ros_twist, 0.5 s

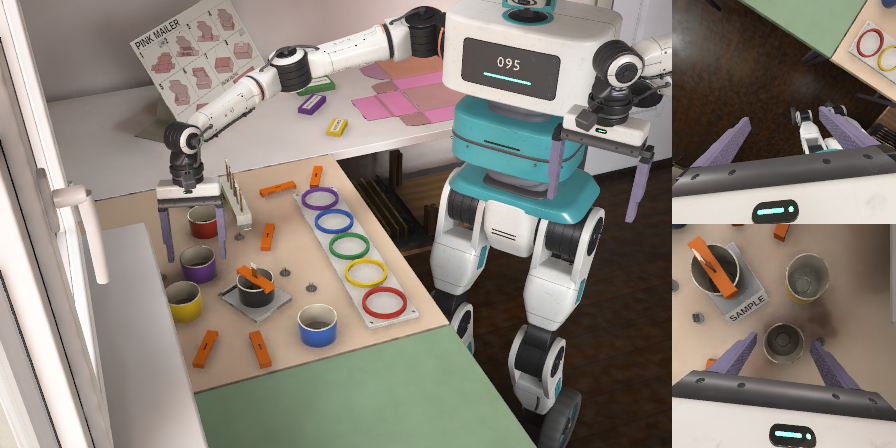R 606 -479 54, 17 12 -98, 61 -79 0, 99. L 358 257 298, 0 0 -100, 0 -100 0, 128. Base. Camera 1559 535 1079, -67 -46 -58, -55 84 -3

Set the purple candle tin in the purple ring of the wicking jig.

right_twist: {linear: {x: 0.001, y: 0.000, z: -0.023}, angular: {x: 0.00, y: 0.00, z: 0.00}}
right_gripper: {position: 0.099}
left_twist: {linear: {x: 0.000, y: 0.000, z: 0.000}, angular: {x: 0.00, y: 0.00, z: 0.00}}
left_gripper: {position: 0.128}
cmd_vel: {linear: {x: 0.000, y: 0.000}, angular: {z: 0.000}}
